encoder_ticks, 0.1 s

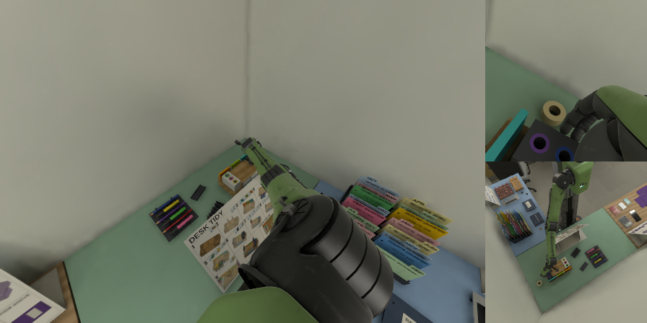R joints 31 38 41 -60 77, 504 -626 105, 13 2 -99, -3 -100 -2, 59, tips 15 10 125, 24 84 126, 6 84 126, -10 41 66. Torso joints 823. Base. Head -49 46. Camera 103 -61 799, 46 -52 -72, -75 -66 0
2398,2485,2514,1360,2927,59,15,10,125,24,84,126,6,84,126,-10,41,66,823,0,0,2048,1493,2570

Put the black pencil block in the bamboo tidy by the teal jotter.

2399,2483,2505,1369,2927,58,14,11,124,24,84,126,6,85,126,-10,41,65,834,0,0,2048,1493,2570
